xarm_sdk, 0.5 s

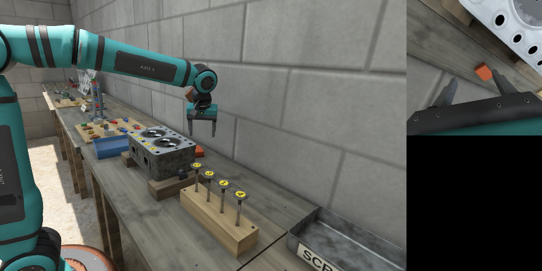R 656 -84 938, 19 18 -96, -70 72 0, 78. Camera 114 -705 1233, 62 70 -35, 76 -66 3
arm.set_servo_cartesian([656.5, -84.3, 938.1, -180.0, 15.2, -135.8])
arm.set_gripper_position(603)

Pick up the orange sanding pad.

arm.set_servo_cartesian([694.5, -11.5, 885.0, -180.2, 22.8, -114.6])
